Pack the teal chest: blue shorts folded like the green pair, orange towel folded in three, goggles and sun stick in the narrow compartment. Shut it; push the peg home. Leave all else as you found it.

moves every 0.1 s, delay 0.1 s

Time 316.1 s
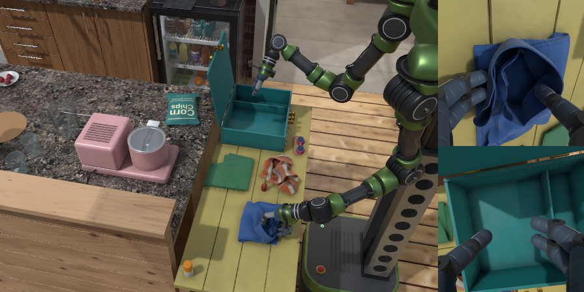C546 R541809643470595506527502596045t500469646i512531647m488531647e633788619 L550854485460591511412459525055t500537645i512464647m488464647e666790505

L509499497496500485500
L513499496496500485500
L516500495496500485500
L518500494495500485500
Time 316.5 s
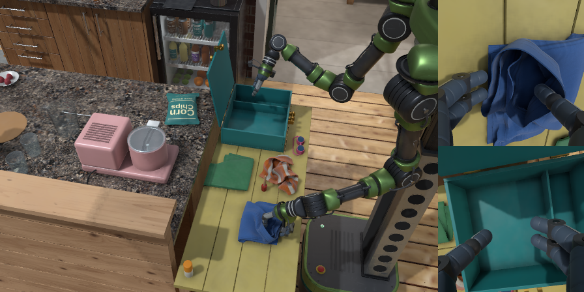C546 R541809643470595506527502596045t500469646i512531647m488531647e633788619 L553854484477597507406476526055t500537645i512464647m488464647e664790503

L519499494496500486500
L520499494496500488500
L520499494497500491500
L520498494498500493500
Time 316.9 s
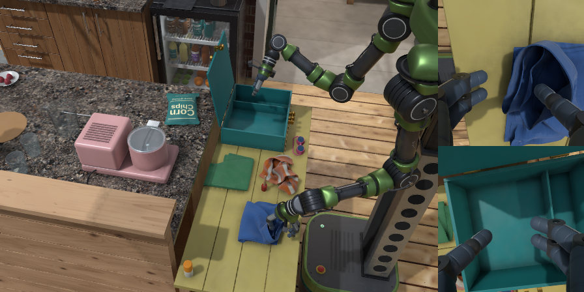C546 R541809643470595506527502596045t500469646i512531647m488531647e633788619 L560854482494600502404493527055t500537645i512464647m488464647e663791502

L520497494499500494500
L519497495499500495500
L518496495499500495500
L517497495498500496500
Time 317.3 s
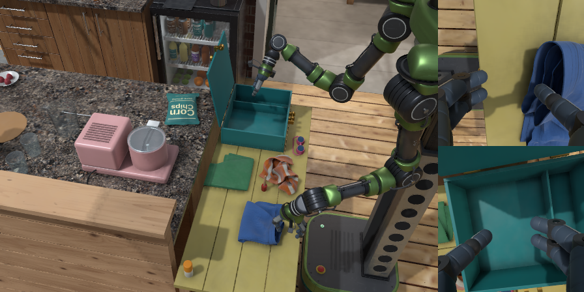C546 R541809643470595506527502596045t500469646i512531647m488531647e633788619 L567854481502600500404501527055t500537645i512464647m488464647e665790503

L512498496499500497500
hold
L502499499
hold
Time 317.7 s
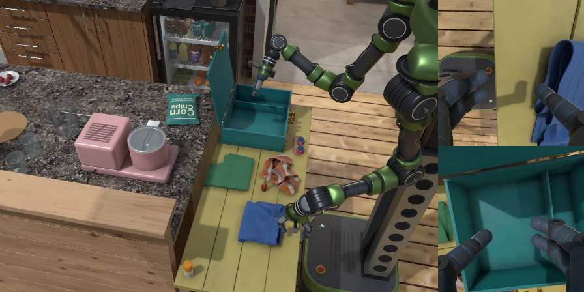C546 R541809643470595506527502596045t500469646i512531647m488531647e633788619 L571853479505600499404506527055t500537645i512464647m488464647e666790504

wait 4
L490490503500500501500t500498500i500502500m500502500
L480481507501499503500t500493499i500505499m500505499
L469475511501499504500t500497500i500502500m500502500
L465477514501499504500t500501500
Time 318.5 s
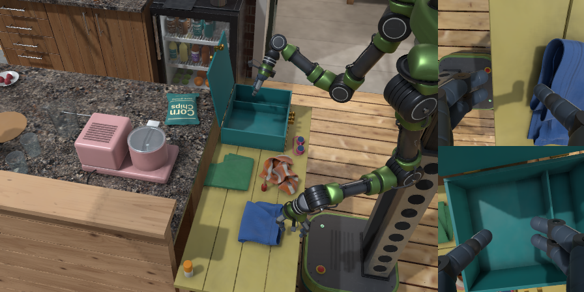C546 R541809643470595506527502596045t500469646i512531647m488531647e633788619 L568850480504600499404504527052t500535645i512466646m488466646e665790503

L459484517500499501500
L455492520500499498500t500502500i500499500m500499500
L451499523500499496500
L448502525499499494500
